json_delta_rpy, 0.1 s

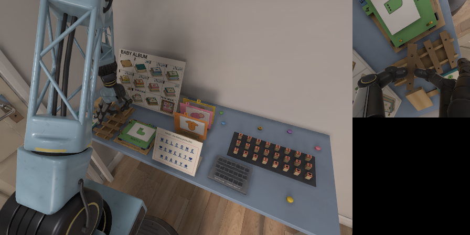R 582 267 868, -4 1 -100, -79 61 4, 13, tips 0 -20 158, 30 116 164, 0 16 160, -30 115 165. Base. Camera 51 -281 1540, 63 26 -73, 34 -94 -4

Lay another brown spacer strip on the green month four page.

{"arm": {"position": {"x": -7.7, "y": -6.6, "z": -0.6}, "rotation": {"roll": -0.3, "pitch": -0.3, "yaw": -8.0}, "grip": 0.07}}
